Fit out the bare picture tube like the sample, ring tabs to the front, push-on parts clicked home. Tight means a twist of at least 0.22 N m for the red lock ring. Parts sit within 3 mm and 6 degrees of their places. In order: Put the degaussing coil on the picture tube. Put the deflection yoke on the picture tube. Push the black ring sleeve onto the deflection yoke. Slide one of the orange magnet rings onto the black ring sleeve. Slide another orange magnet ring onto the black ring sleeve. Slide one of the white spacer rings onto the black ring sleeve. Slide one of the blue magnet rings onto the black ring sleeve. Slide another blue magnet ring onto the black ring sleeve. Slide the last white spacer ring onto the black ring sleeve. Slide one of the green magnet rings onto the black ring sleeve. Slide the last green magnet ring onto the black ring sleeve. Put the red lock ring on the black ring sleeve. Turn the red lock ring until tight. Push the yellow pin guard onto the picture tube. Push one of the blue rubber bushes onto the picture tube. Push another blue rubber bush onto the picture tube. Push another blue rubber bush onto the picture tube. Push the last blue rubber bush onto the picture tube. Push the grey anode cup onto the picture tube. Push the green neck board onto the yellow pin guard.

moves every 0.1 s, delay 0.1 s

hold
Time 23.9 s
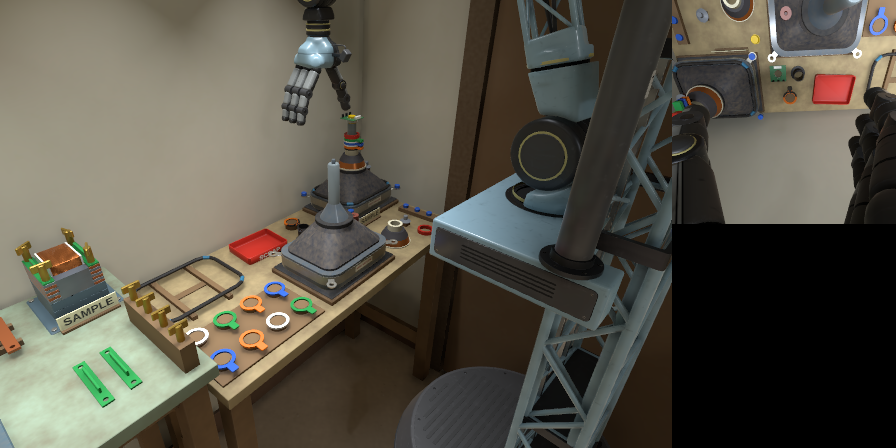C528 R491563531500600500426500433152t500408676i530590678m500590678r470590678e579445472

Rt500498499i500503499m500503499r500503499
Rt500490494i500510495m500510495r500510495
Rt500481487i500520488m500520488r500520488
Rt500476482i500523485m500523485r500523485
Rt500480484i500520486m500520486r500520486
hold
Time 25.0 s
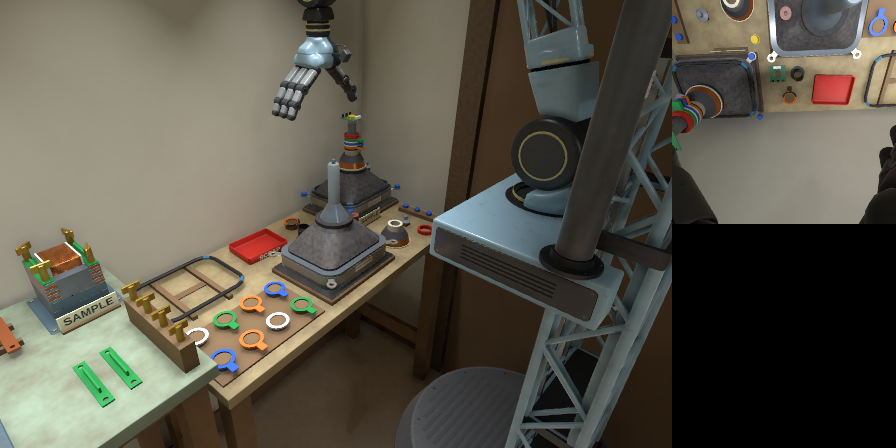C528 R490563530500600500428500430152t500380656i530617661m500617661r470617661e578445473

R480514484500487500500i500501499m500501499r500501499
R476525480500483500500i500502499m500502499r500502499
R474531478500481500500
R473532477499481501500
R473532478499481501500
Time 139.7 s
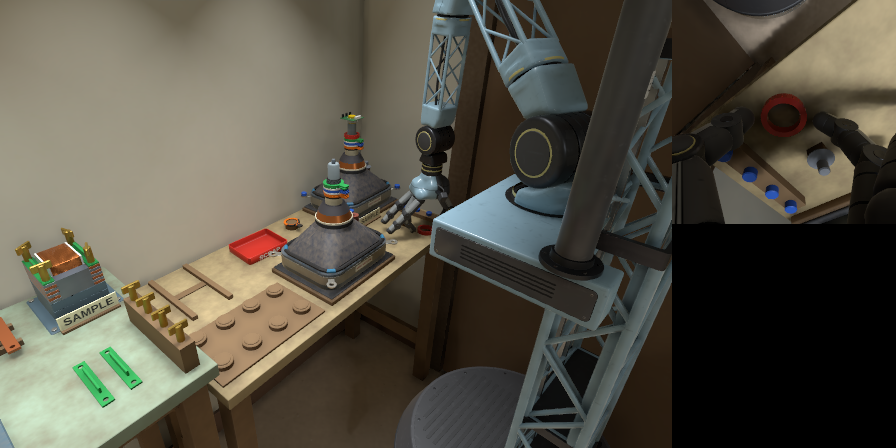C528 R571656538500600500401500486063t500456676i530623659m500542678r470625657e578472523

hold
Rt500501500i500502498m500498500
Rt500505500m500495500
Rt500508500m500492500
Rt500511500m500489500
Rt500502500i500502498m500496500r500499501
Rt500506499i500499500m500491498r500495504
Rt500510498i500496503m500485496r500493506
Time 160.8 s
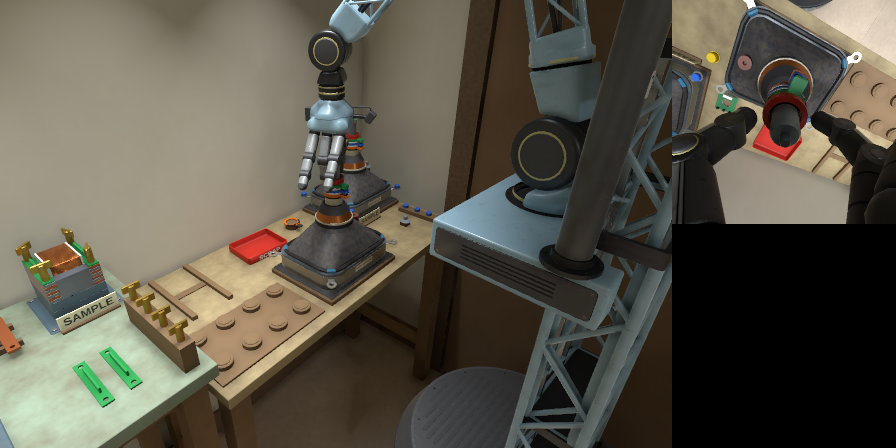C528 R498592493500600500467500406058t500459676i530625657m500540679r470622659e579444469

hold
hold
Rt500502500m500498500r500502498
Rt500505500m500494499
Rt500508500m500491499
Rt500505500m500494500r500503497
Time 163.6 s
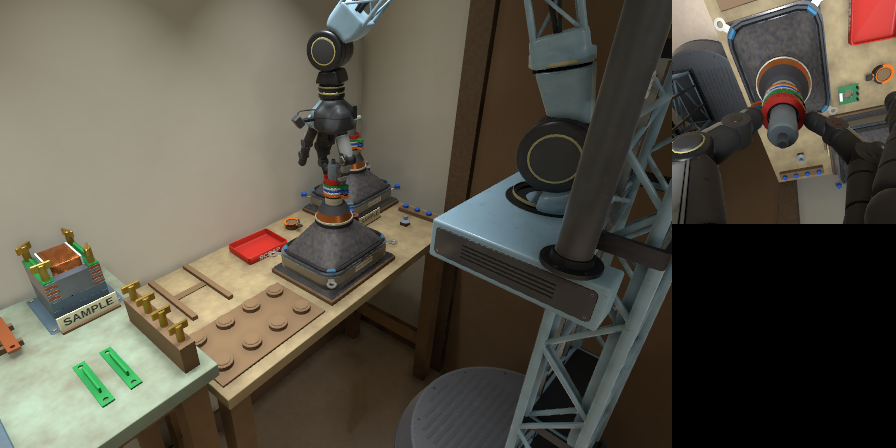C528 R498592493500600500456500590042t500466676i530607670m500531678r470609669e575443460

R499500500501542500500i500501499
R499500500500542500500
R499500501500543500500
R499501501500542500500i500499500m500493499
R500501500501542500500
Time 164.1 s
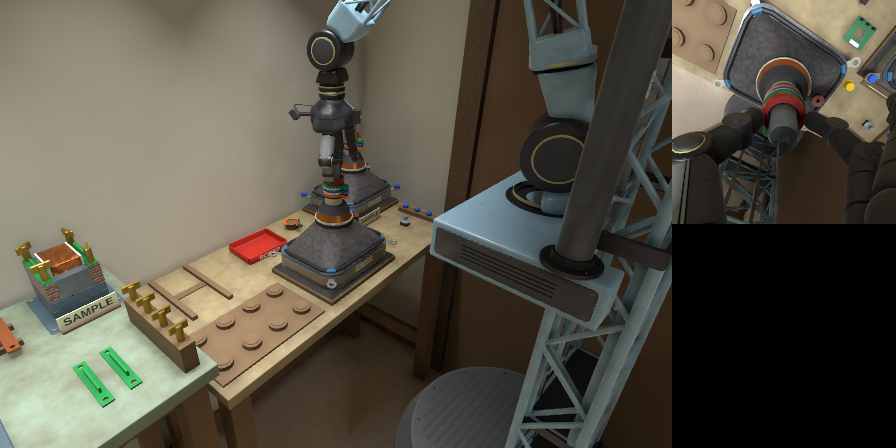C528 R498592493500600500542500591042t500467676i530609669m500532678r470609669e574443457

R500500501501542500500
R499501501500542500500
R499501501500542500500
R500501500500542500500
R500501500500542500500
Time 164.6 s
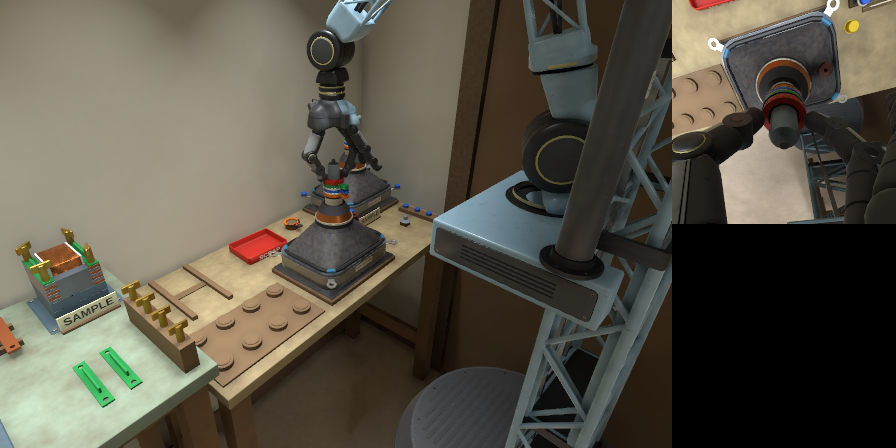C528 R498592493500600500591500541041t500467676i530607669m500532678r470609669e573443455

R500501501500542500500
R500501501501537499500
R500501500501521499500
R500501500500507500500
hold
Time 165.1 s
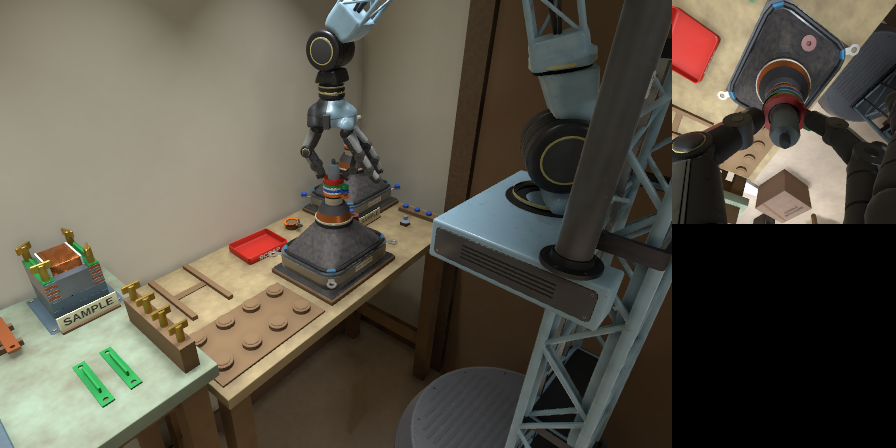C528 R498592493500600500597500475041t500468676i530607669m500532678r470609669e572443452

hold
R500500501t500503500m500495499r500504497
Rt500501500m500499500r500501499
Rt500499500m500501500r500501500
R500500500
R500500500t500499500m500501500
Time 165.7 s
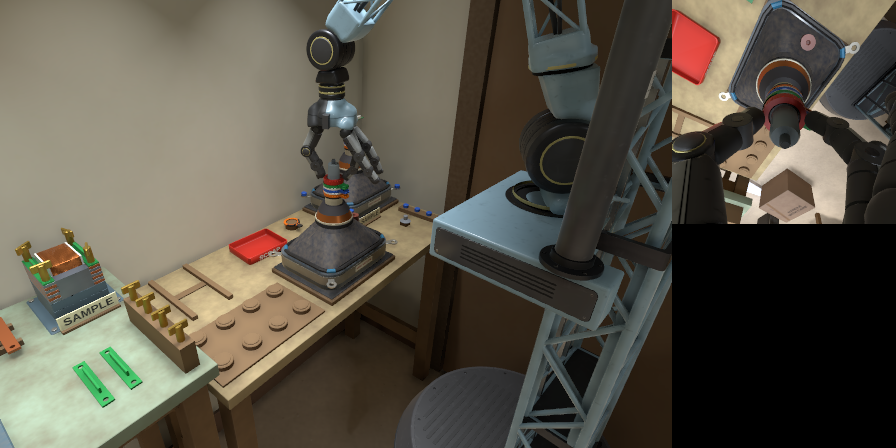C528 R498592493500600500597500475043t500467676i530607669m500533679r470608670e572443452

R500500500500497500500t500498500m500501500r500501500
R500500500500482500500t500495500m500504500r500498502
R500499500500466500500t500492500i500507496m500507500r500506496
R500499500500458500500i500512492m500505500r500509493
R500500500500457500500i500513491r500513490
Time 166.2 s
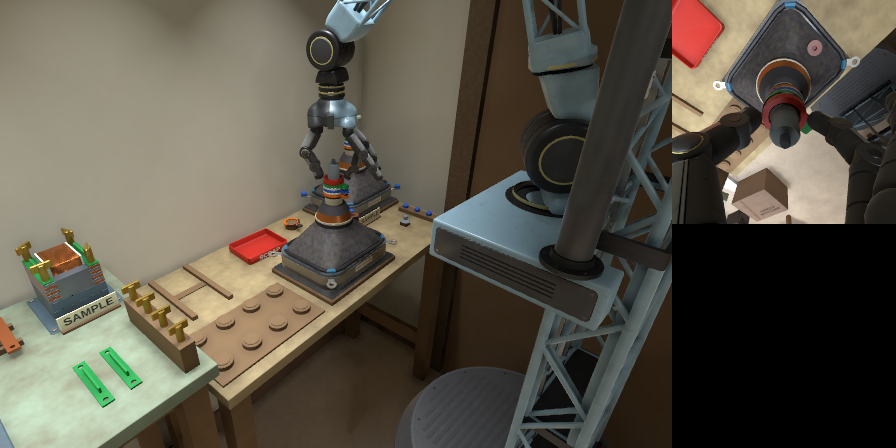C528 R498591493500600500600500509053t500462676i530611668m500538679r470611668e573443454

R500500500500458500500i500510492r500509492
R500500500499458500500i500506495r500509493
R500500500499457500500i500504497r500505496
R500500501500457500500r500505496
R500500500500458501500i500501499r500503497
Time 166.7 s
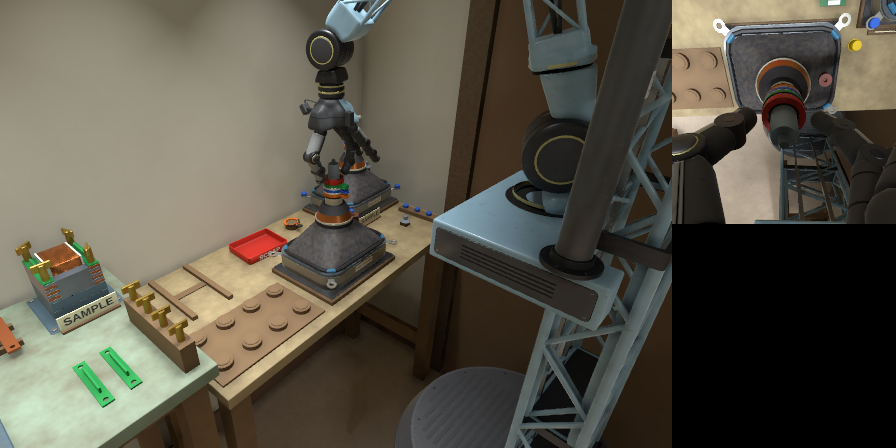C528 R498591493501600500561500579058t500459676i530624657m500540679r470623659e573443456

R501500500499458501500
R501500500500458500500i500502498
R500500500500458500500i500503497r500504497
R500499500500458500500
R500500500500458500500r500503497
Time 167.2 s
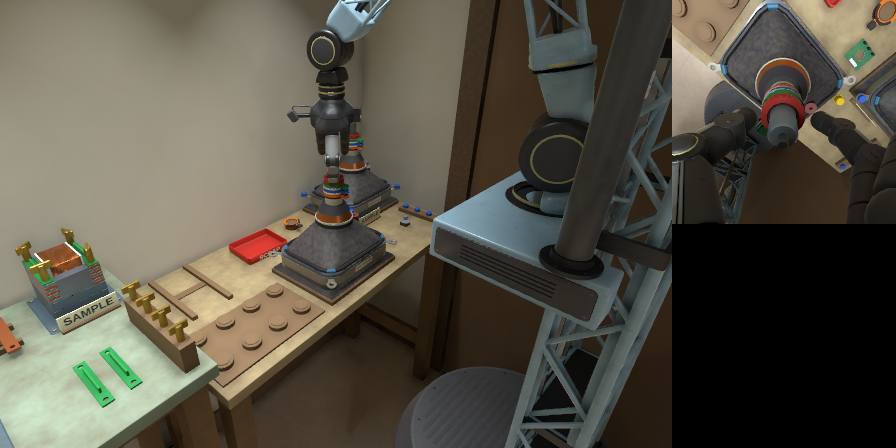C528 R498591493500600500494500600058t500459676i530622659m500540679r470622660e575443458

R500500500500458500500
R500500500499457500500
R501500501499457500500
R501500501500458500500
R500500500500458500500
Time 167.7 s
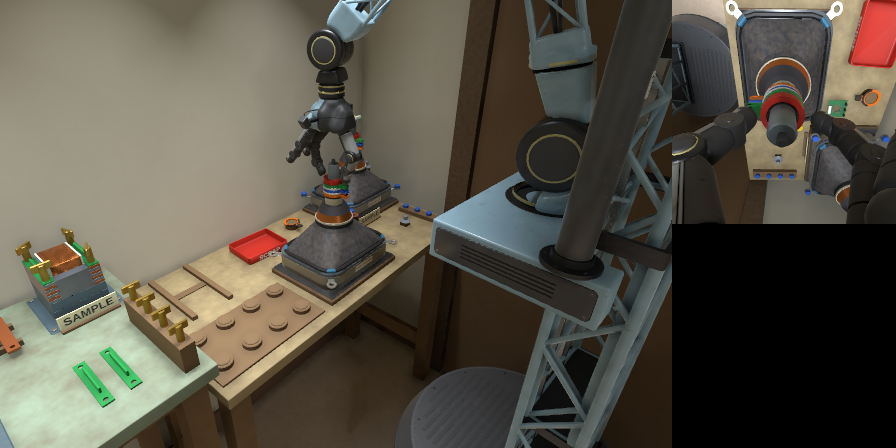C528 R498591493500600500423500564058t500459676i530622659m500540679r470625657e576443460

R500500499500458500500
R500500500500458500500
R500499500500458500500
R500500500499458500500
R500501501499458500500
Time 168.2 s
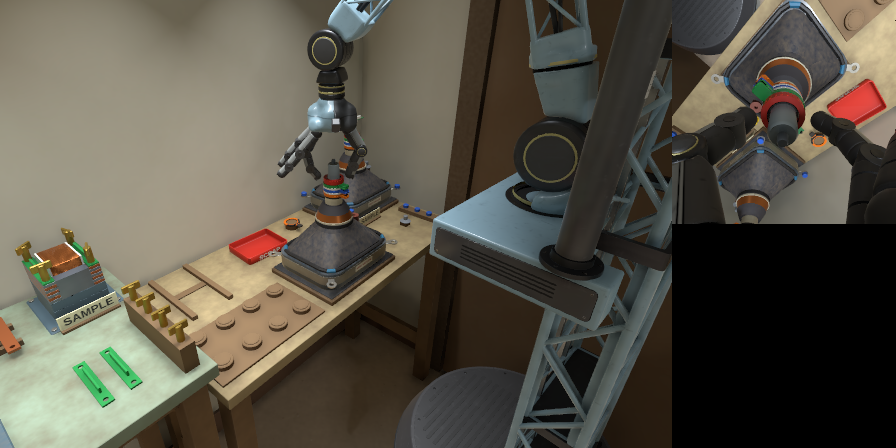C528 R498591493500600500402500482058t500459676i530622659m500540679r470625657e577443463

R500501501500458500500e503501510
R500500500500457500500
R501500500500457500500
R500501500500458500500
R500501500500466500500
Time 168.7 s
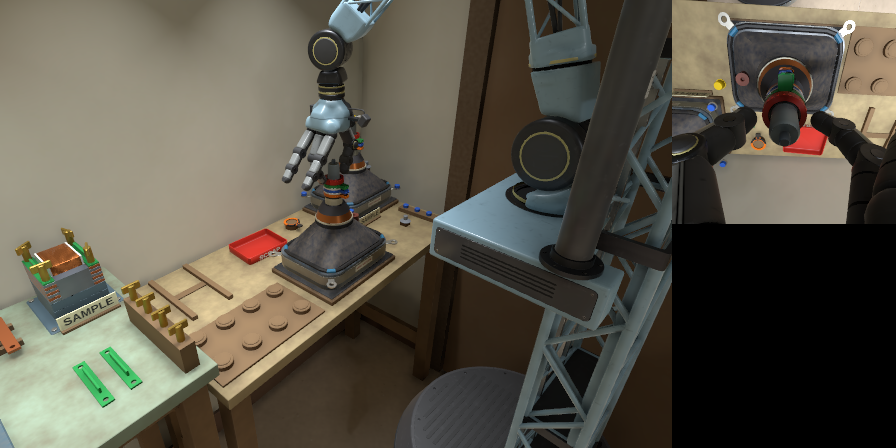C528 R498592493500600500439500421058t500459676i530622659m500540679r470625657e579443467

R500500500500483500500
hold
hold
hold
Rt500503500i500502498m500496499
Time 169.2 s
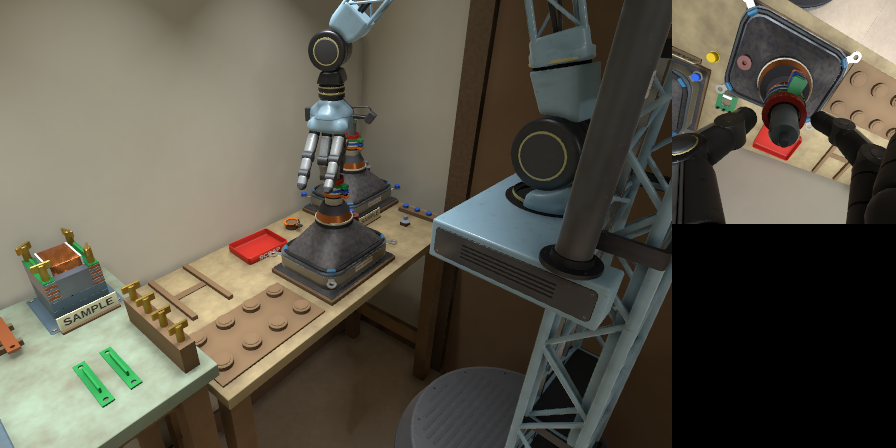C528 R498592493500600500466500406058t500459676i530622659m500540679r470625657e579443468

Rt500507500m500492499
Rt500510500m500489500
Rt500505500i500503497m500495500
Rt500505500m500501500
Rt500502500m500496499r500499501
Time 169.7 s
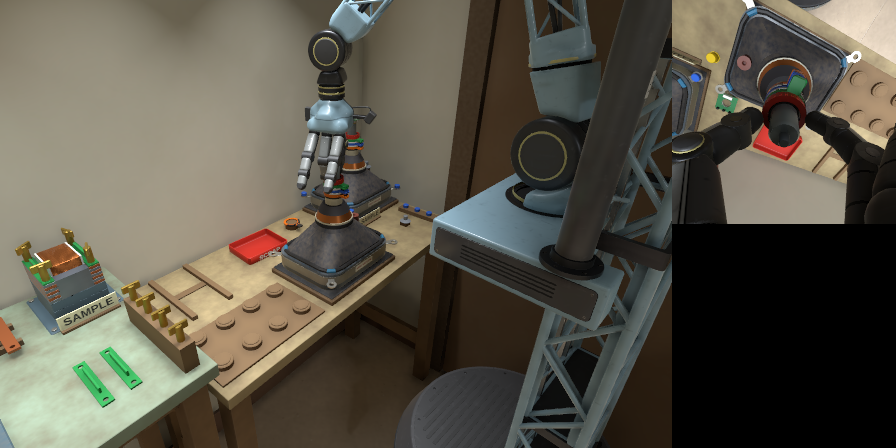C528 R498592493500600500466500406045t500466676i530621660m500534678r470625657e579443468

Rt500504499i500501499m500491498r500496504
Rt500504499i500499501m500490498r500493506
R500500500500508500500t500505499i500497502m500490498r500493506
R500500501500526500500i500497502r500494505
R500500500500539500500i500497502r500494504
R501500500500543500500i500494504
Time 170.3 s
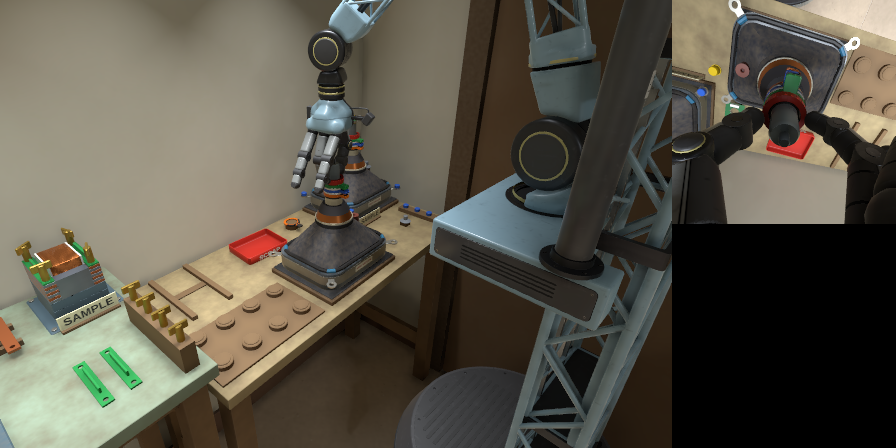C528 R498592493500600500437500423042t500467676i530617664m500532678r470616664e578443467

R501500500500542500500i500493505r500496503
R500500500500542500500r500494504
R500500500500542500500i500495503
R500500500500542500500r500497502
R500500500500542500500m500492498r500498501
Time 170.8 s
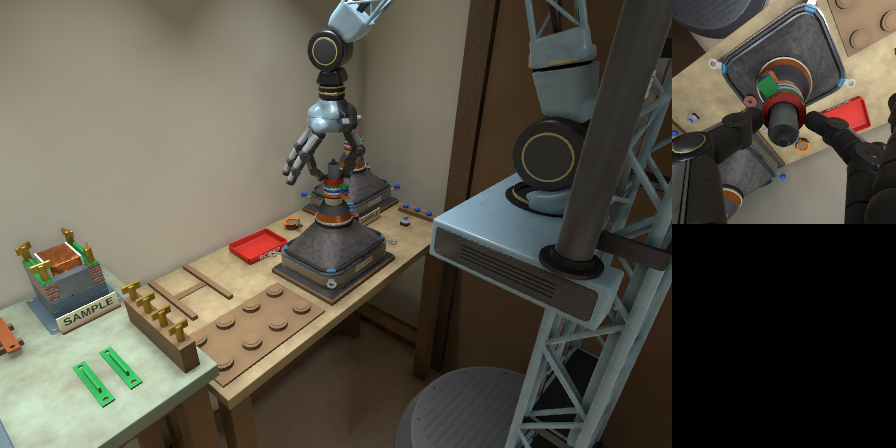C528 R498592493500600500400500492042t500466676i530608669m500532678r470609669e577443464

R500500500501542500500
R500500500501542500500
R500500500500542500500
R500500500500543500500
R500500500500542500500
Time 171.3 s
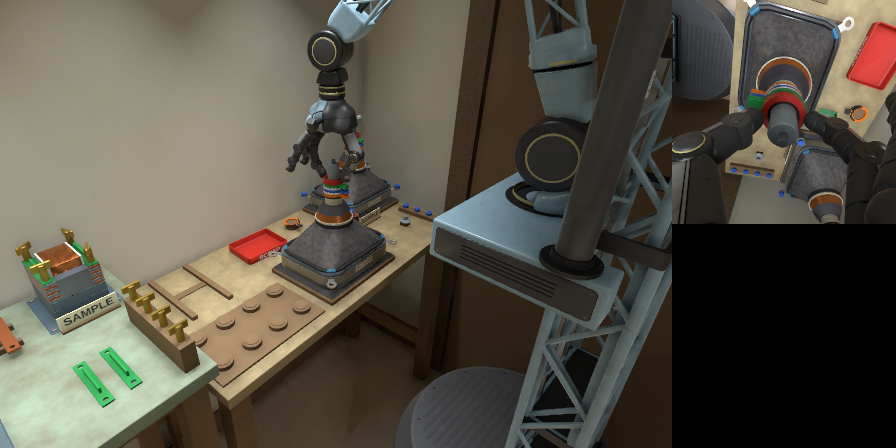C528 R498592493500600500425500566042t500466676i530608669m500532678r470607670e576443461

R499500500500542500500
R499500500500542500500
R499500500501542500500
R499500500501542500500
R499500500500542500500
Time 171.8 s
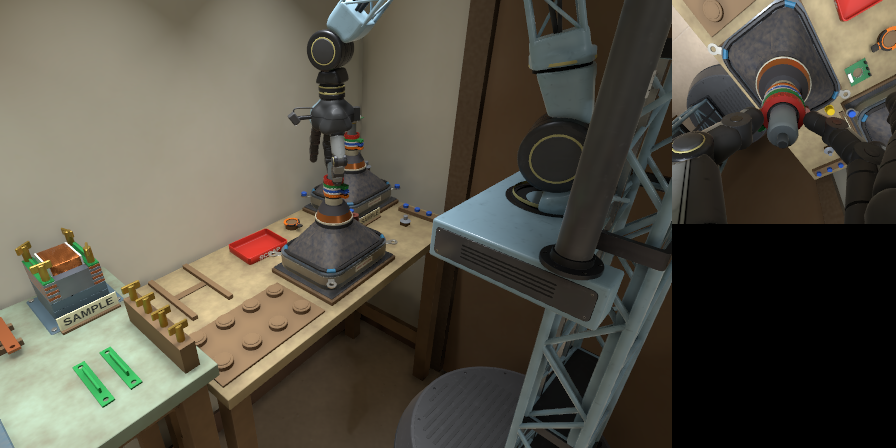C528 R498592493500600500495500600042t500466676i530608669m500531678r470607670e574443458

R499500500500542500500
R499501500501542500500
R499501500501542500500
R500500501500542500500
R500501501500543500500
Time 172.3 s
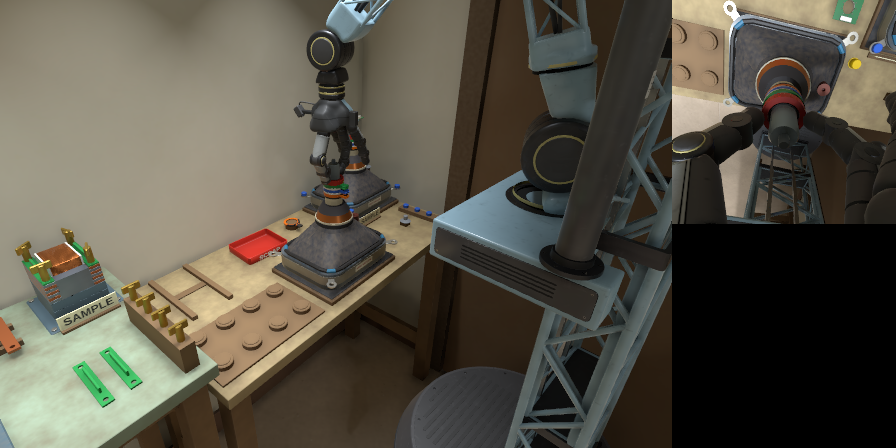C528 R498592493500600500562500579041t500467676i530608669m500531678r470607670e573443456

R499501500501542500500
R500501500501542500500t500505499
R500501500500542500500
R500502499500542500500
R500502499500542500500m500494499
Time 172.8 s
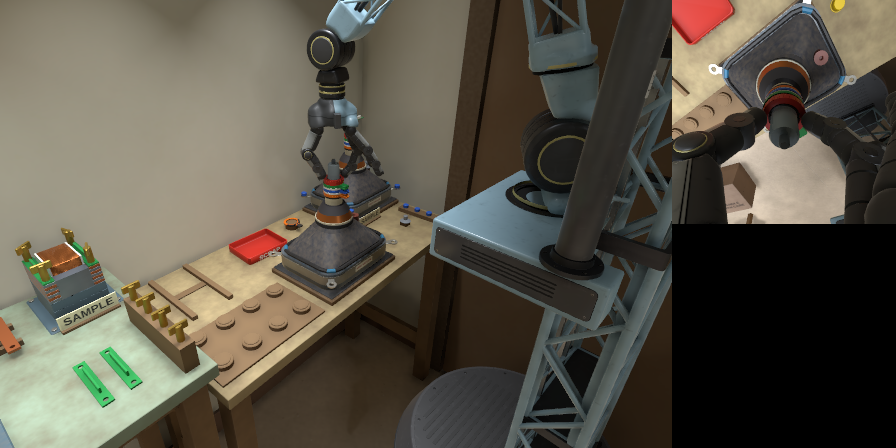C528 R498591493500600500599500510036t500470675i530608669m500529677r470607670e573443454

R500502499500530500500
R500502499500513500500m500493499
Rt500503499i500499501m500492499r500499500
Rt500504499i500496502m500491499r500497502
Rt500505499i500494503m500491499r500495503
Rt500502499i500499501m500494499r500499501
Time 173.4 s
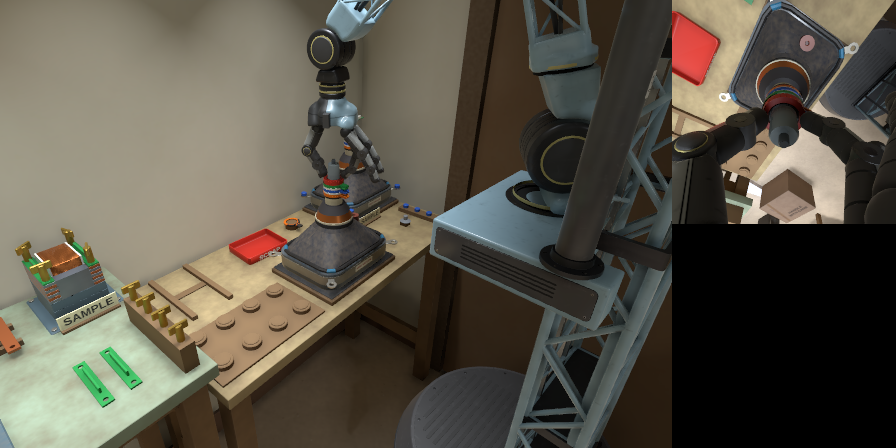C528 R499591493500600500597500475032t500472675i530606671m500527677r470606671e572443452

R499502500t500494500i500511494m500503500r500510494
Rt500487501i500519487m500511501r500518488
Rt500486501i500515489m500513501
Rt500489501i500510491m500513502r500511491
R500501500500499500500i500508493m500506501
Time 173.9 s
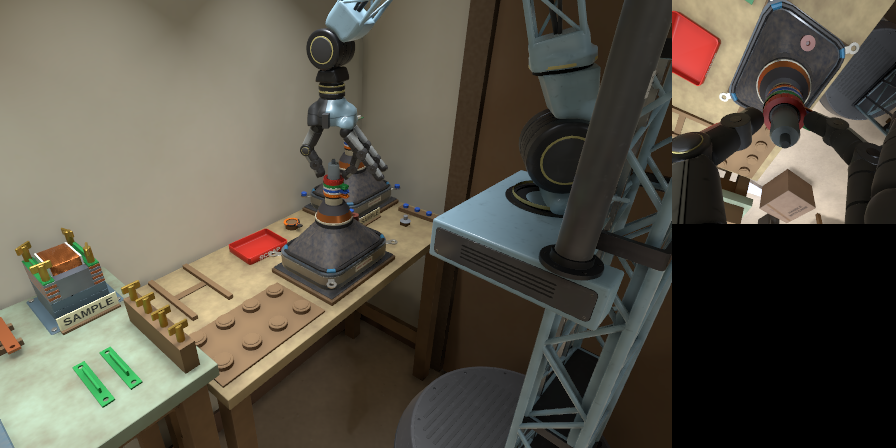C528 R498591493500600500597500475047t500464675i530618663m500534677r470619662e572443452

R500500500500486500500i500505496m500502500
R500499500500469500500t500499500i500505496r500503497
R500499500500459500500i500502498m500499500
R500499500500457500500r500503497
R500500500499457500500
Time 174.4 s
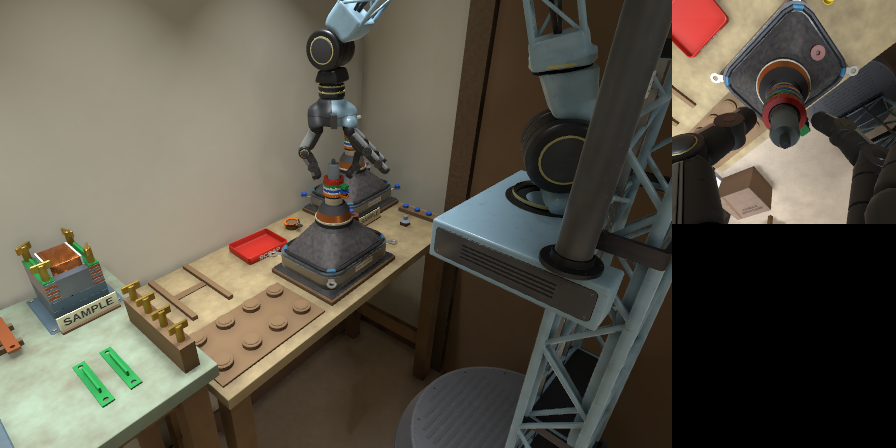C528 R498591493500600500599500514058t500458676i530624657m500540678r470622659e572443453

R500500500499457500500i500502498r500504496
R500500500500457500500
R500500500500457500500
R501500500500457500500
R501500500499457500500r500503497
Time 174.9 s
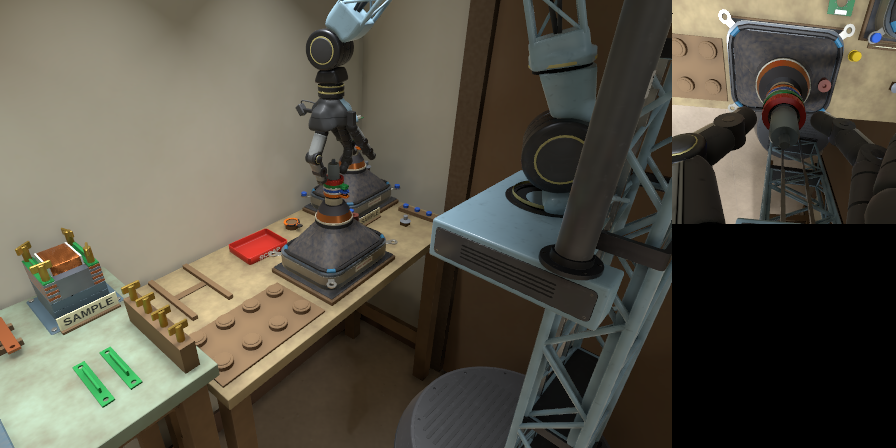C528 R498591493500600500551500586058t500458676i530623659m500539678r470622659e574443456

R500500500499457500500
R500500500500458500500r500504496
R500500500500458501500
R500499500499457500500r500503497
R500500500500457500500
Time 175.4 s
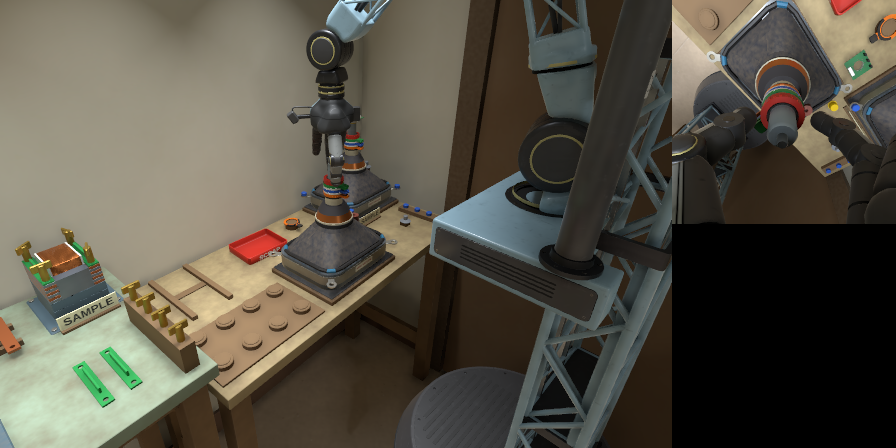C528 R498591493500600500480500598058t500458676i530623659m500539678r470621660e575443458

R500500500500457500500
R501500500500457500500
R501500500499457500500r500503497
R500500500499457500500
R500500501500457500500
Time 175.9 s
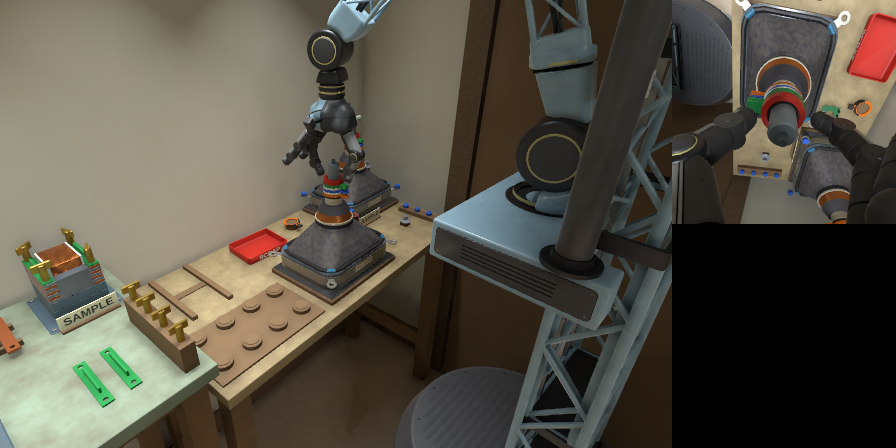C528 R498591493500600500415500552058t500458676i530623659m500539678r470620661e576443461

R500500501500457500500r500503497
R500500500500458500500
R500501500499458501500r500503497
R501503500499458501500r500506494
R501503501499459501500
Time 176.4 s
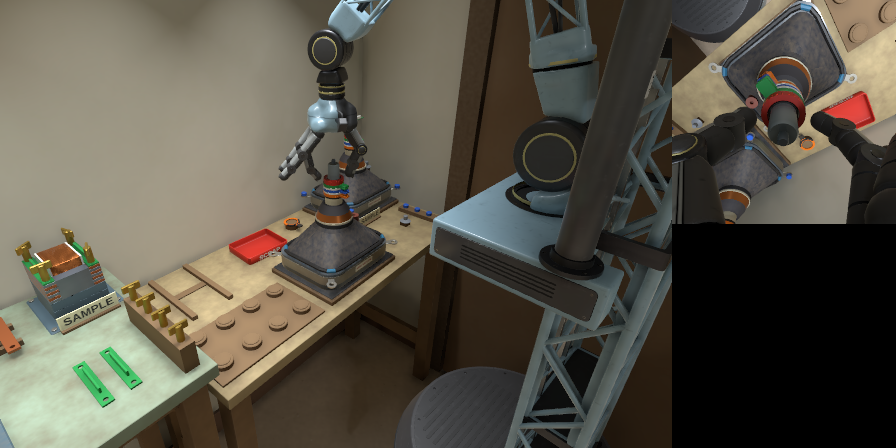C528 R498592493499600500406499466058t500458676i530623659m500539678r470618663e577443464

R500503500499459501500r500507494
R500503500499459501500
R500502500499468501500r500503497
R500501500500485501500r500503497
R500500500
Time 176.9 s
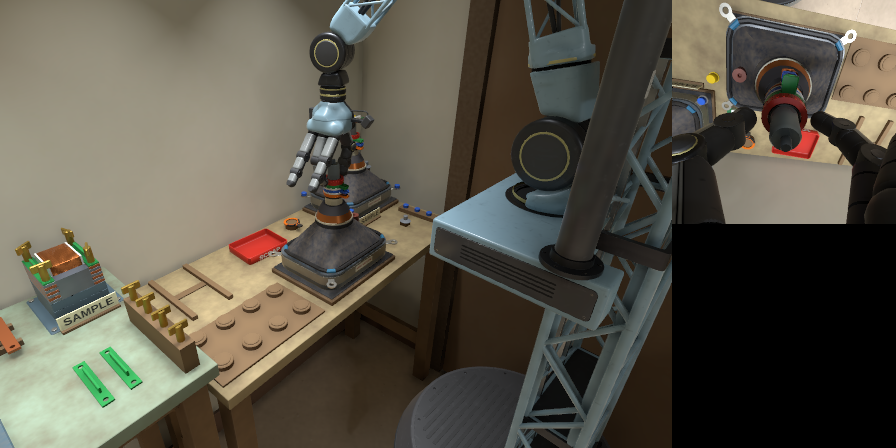C528 R498593493499600498446497416058t500458676i530623659m500539678r470623659e578444468

R500500499500500500500r500505496
R500500500
Rr500503497
Rt500503500i500502498m500496500
Rt500507500m500493500
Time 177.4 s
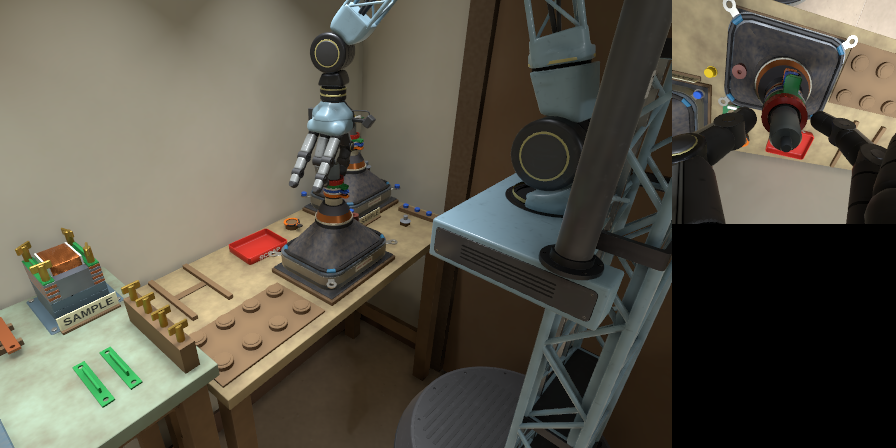C528 R498593493498600498448497414058t500458676i530623659m500539678r470625657e578443468

Rt500510500m500490500
Rt500505500m500495500
Rt500505500m500500499
Rt500504499i500502498m500492498r500499501
Rt500513497i500499501m500478494r500494505
Rt500520494i500496504m500466488r500493506
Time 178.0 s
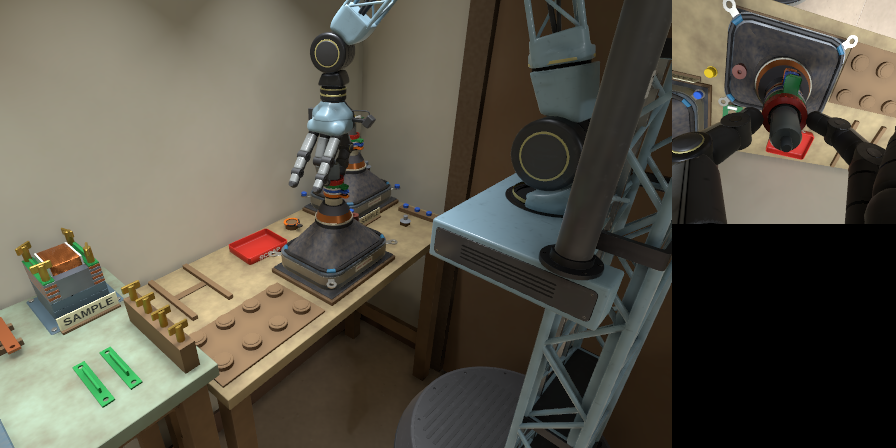C528 R498593493498600498448497414044t500466676i530621660m500533678r470624658e578444468

R500500500500508500500t500522492i500492506m500464486r500493506
R500499500500523500500t500523492i500491507m500464486r500492506
R500499500500534500500i500492506r500492506
R500499500500537500500i500492505r500492506
R500499500500537500500i500495503r500492505
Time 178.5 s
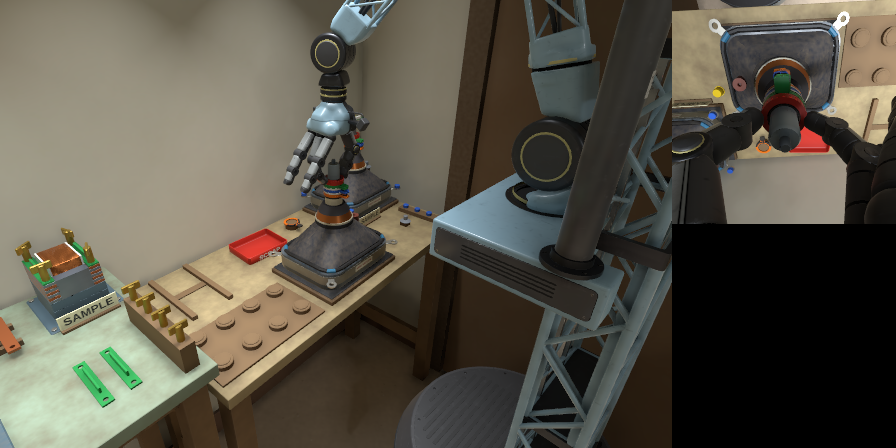C528 R498593493498600499417497444042t500466675i530610669m500531678r470612667e577443465

R500499500500537500500i500496503r500492505
R500499500500529500500i500494503r500492505
R500499500500515500500i500495503r500492504
Ri500501499r500494503
hold
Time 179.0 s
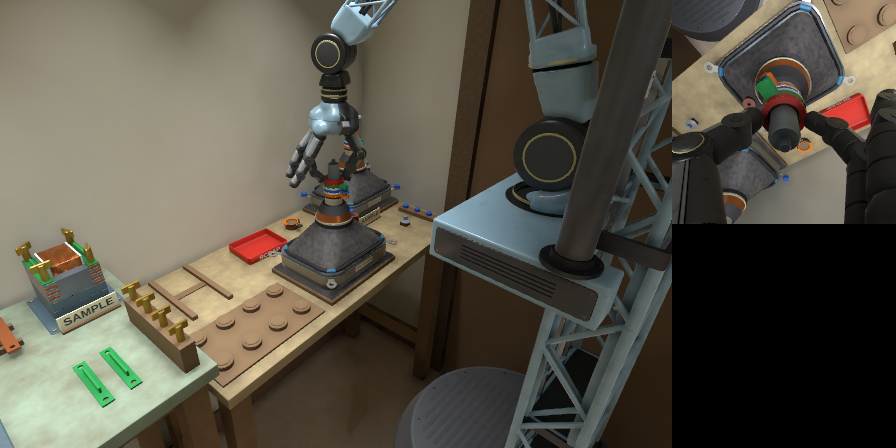C528 R498593493498600499402498480042t500466675i530599676m500531678r470600674e577443464

Rr500496502
R500499500500505500500
R500499500500512500500
R500499500500514500500
hold
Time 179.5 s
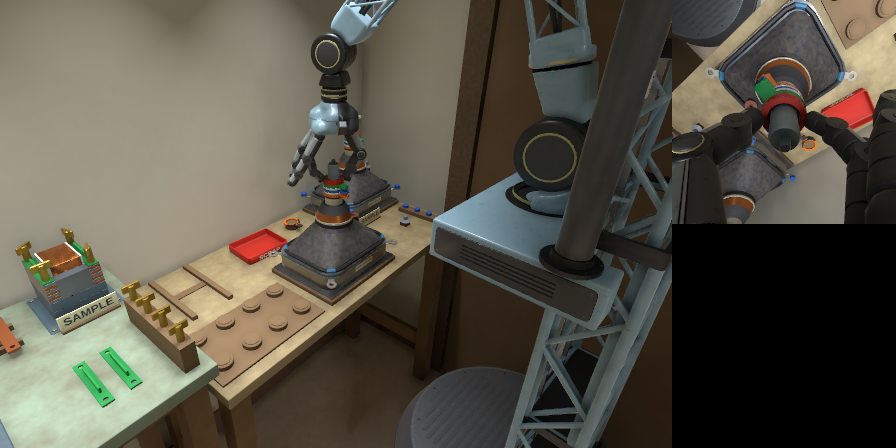C528 R498593493498600500400498491042t500466675i530603673m500531678r470596676e577443463

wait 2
Rt500512497i500502499m500481495r500499500
Rt500499500i500501500m500499500r500501500
R500498500m500501500r500501500
R500499500
Rt500500499i500499501r500499500
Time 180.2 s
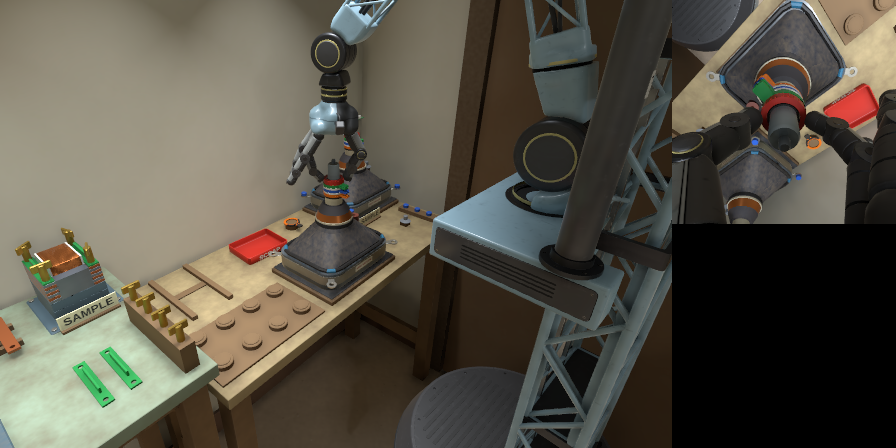C528 R498593493498600500400498493046t500464676i530603673m500533678r470597676e577443463

Rt500499500i500500501m500501500r500501499
Rt500496500i500503498m500505500r500505497
Rt500493500i500510493m500507500r500517491
Ri500514491r500519489
Rt500497500i500519486m500503500r500516490
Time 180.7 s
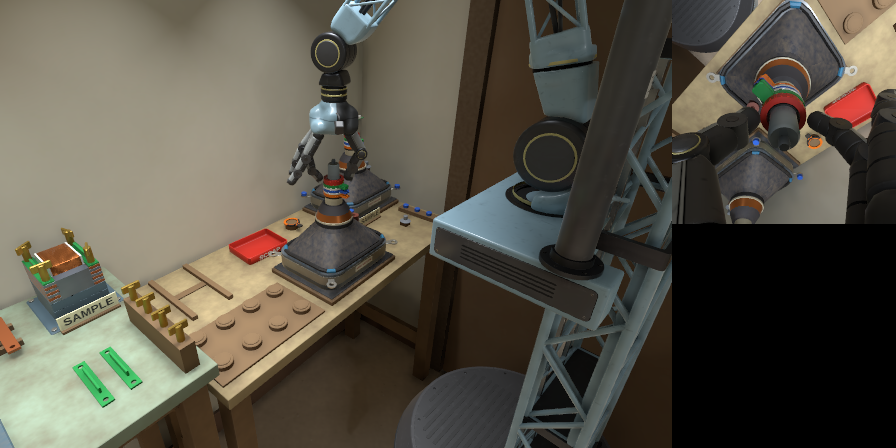C528 R498593493498600500400498494053t500461676i530603673m500537678r470603673e577443463

R500498500500501500500t500502500i500517486m500497500r500514489
R500491503500504500500t500507500m500493500
R500485508500508500500t500510500i500506495m500490500
R501490516500518500500t500502500m500497499
R502501523500527500500t500509498i500496503m500486496r500500499
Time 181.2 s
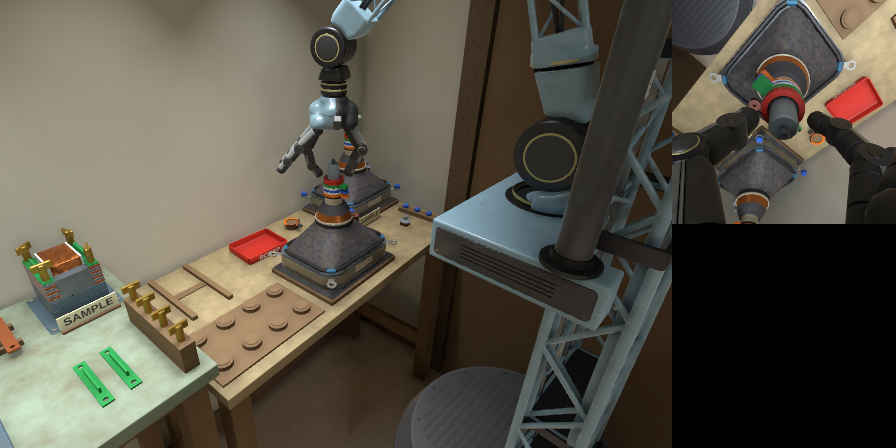C528 R498589495497600500400497504045t500464676i530625657m500533678r470622659e579442462

R505509524500532499500t500501500i500499500m500498500r500502498
R509512522500533498500t500504501m500497501
R510513519500533499500t500501501i500503498m500499501
R511515518500533499500t500511497i500498502m500484495r500501499
R512517517499533499500t500501500i500501500m500500501r500504496
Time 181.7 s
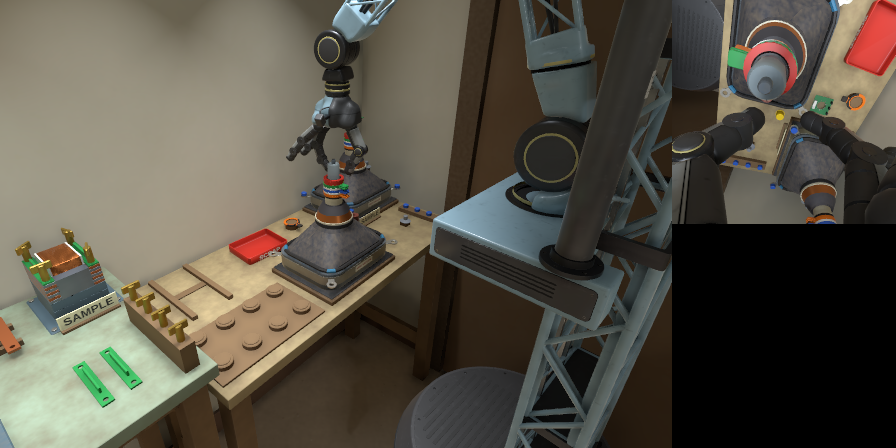C528 R502593506499600500417499555037t500468676i530624657m500528678r470621660e575444465

R511517517499532499500t500500501m500504501r500505496
R511518517499532498500i500505496m500509503r500505496
R510518516499533499500i500503497r500505496
R509519515499533499500r500501499e489507514
R510520514499532499500
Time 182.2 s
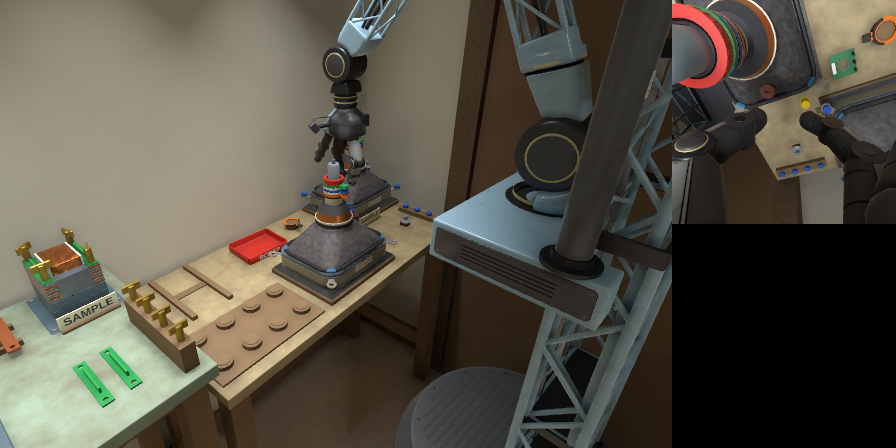C528 R508603515501600497465503594035t500469676i530624657m500527678r470624657e568447471

R509521515499532500500
R508521514499533500500
R509521514499533500500
R508522514499533501500
R508523514499533501500
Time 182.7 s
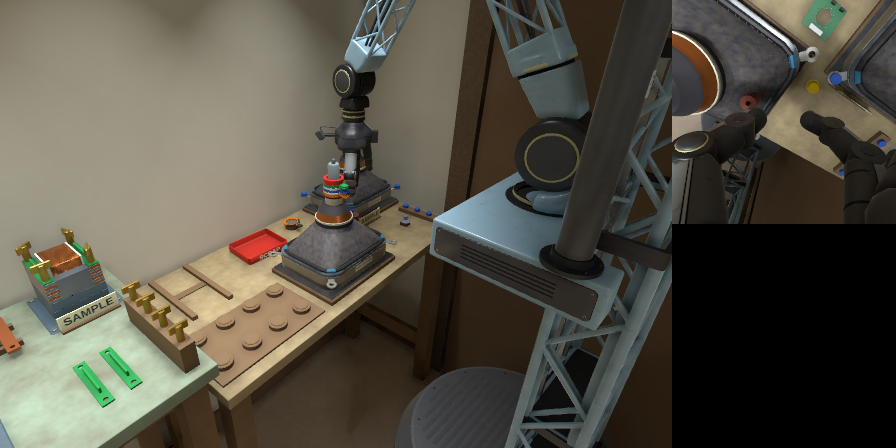C528 R513614523499600494526506596035t500469676i530625657m500528678r470625657e561452479

R508523514499532501500
R508524513499532501500
R508525512499533501500
R507526511500533501500
R506528509500532501500
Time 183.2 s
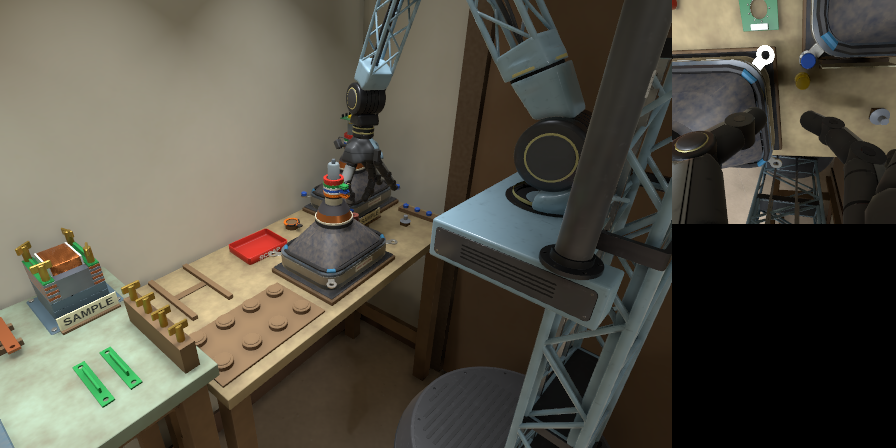C528 R517628530493600494578509562035t500469676i530625657m500528678r470625657e555458487

R505531507501532501500
R503534506501530501500
R502531503501520500500
R501525501500510500500
R500514500
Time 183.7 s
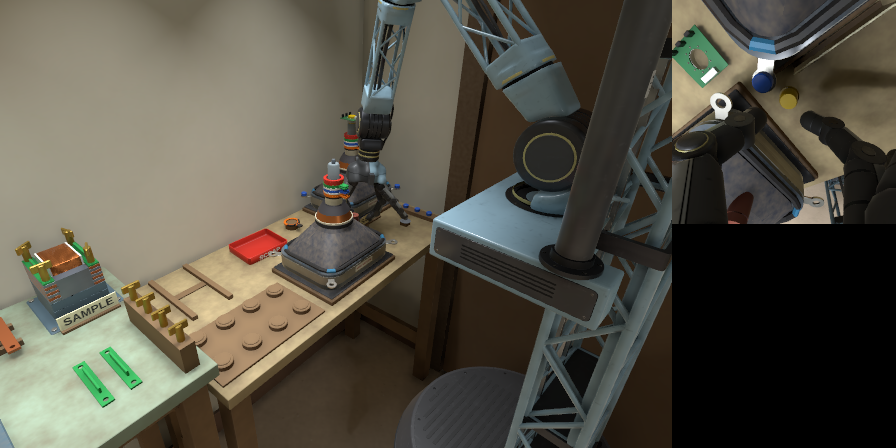C528 R519645534490599498599510513035t500469676i530625657m500528678r470625657e547468498

hold
hold
hold
R500507501
R500514501
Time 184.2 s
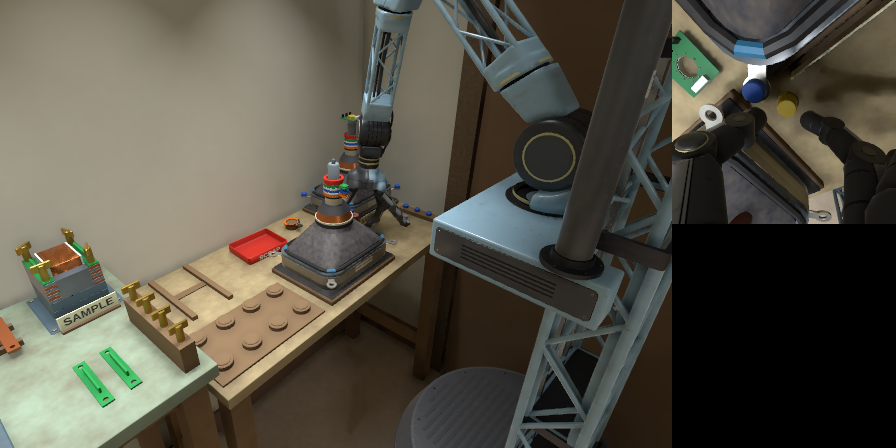C528 R519648534490599499599510510035t500469676i530625657m500528678r470625657e546471501

R500517501
R500513501
R500507500
hold
R500500501
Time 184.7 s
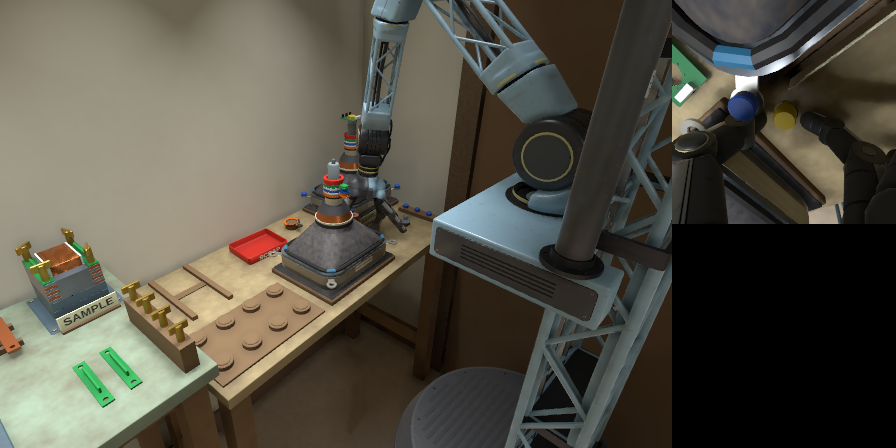C528 R519655534490599498599510510035t500470676i530625657m500528678r470625657e545476507

hold
R500500500
Rt500500499
Rt500505500m500496500
Rt500506500m500493500
Rt500505500m500495500
Rt500505500m500495500
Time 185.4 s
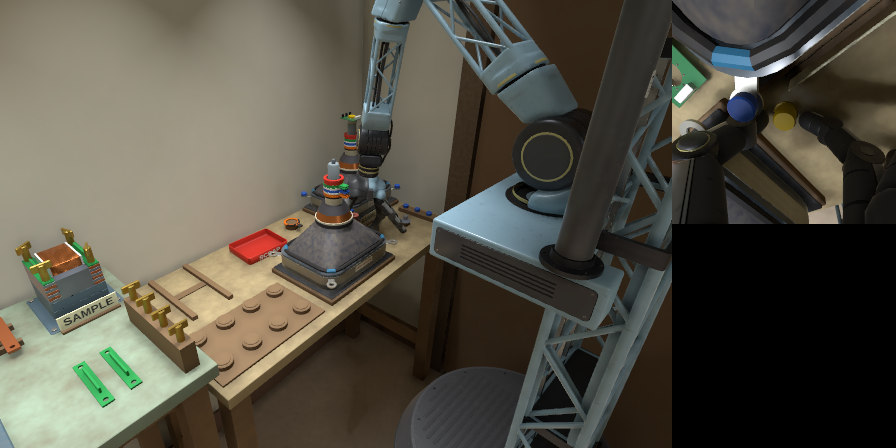C528 R519655535490599499599510510029t500473676i530625657m500525678r470625657e545476507

Rt500506500m500495500
Rt500501500m500499500
Rt500504498i500498502m500493497r500498502
Rt500508496i500493506m500486494r500494505
Rt500511496m500482493r500493506
Ri500492506r500492506
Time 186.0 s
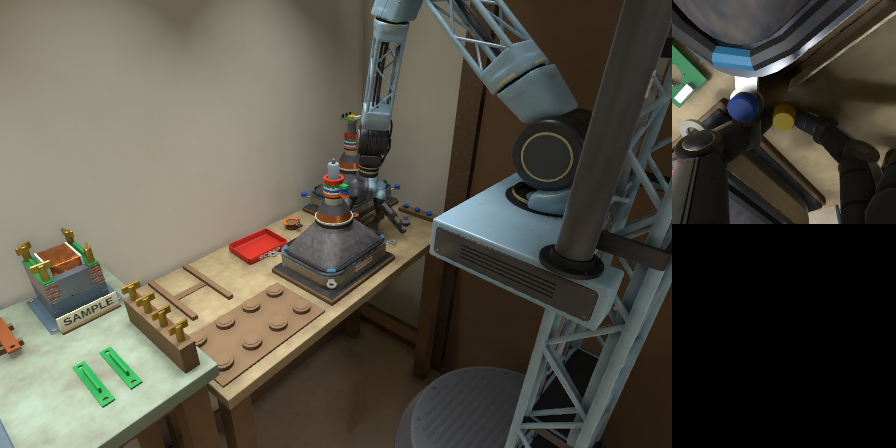C528 R519655535490599499599510510020t500477675i530621660m500521678r470621660e545476507

R500499500t500511497i500492506r500492506
R500497500i500492506r500492506
R500493500i500492505r500492505
R501487500t500510496i500492505r500492505
R501478497i500492505r500492505
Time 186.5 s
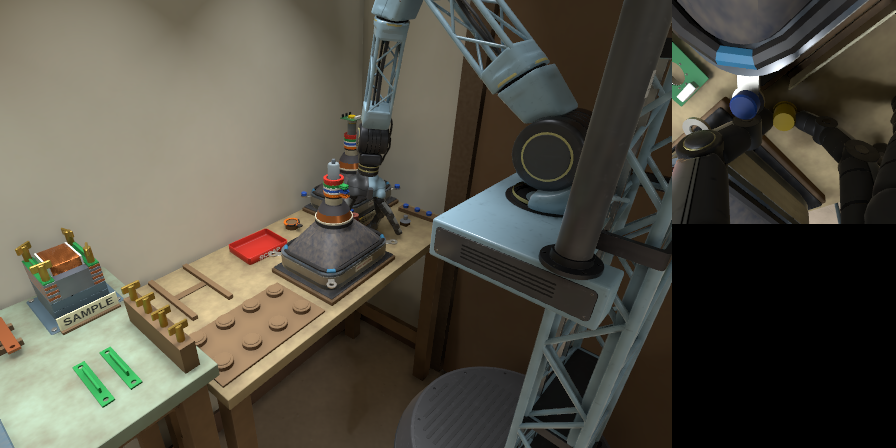C528 R519653535490599499599510510020t500478676i530609669m500521678r470609669e546473505

R501469493i500492505r500492505
R501461489500501500500i500492505m500482493r500492504
R500455484500502500500
R498452481
R495452480500501499500r500496502
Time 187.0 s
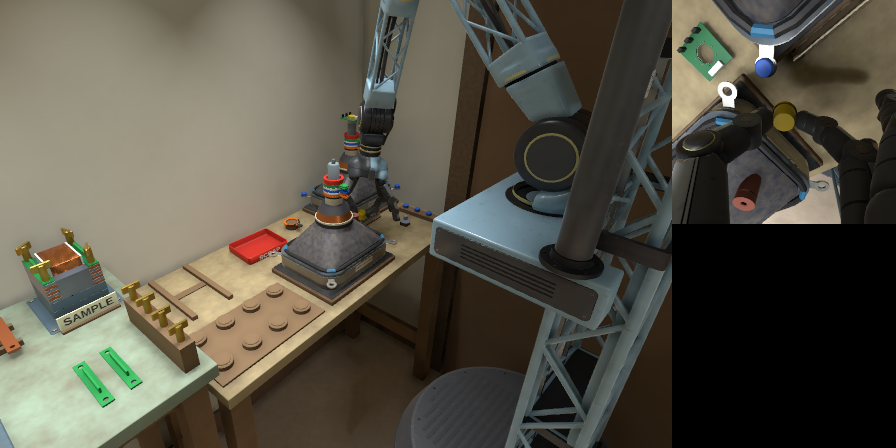C528 R520636530489599499599511509020t500478675i530599675m500521678r470599675e550461489

R493453480500502499500
R490453480
R489453480500502500500
R488454480
R488454479499502499500
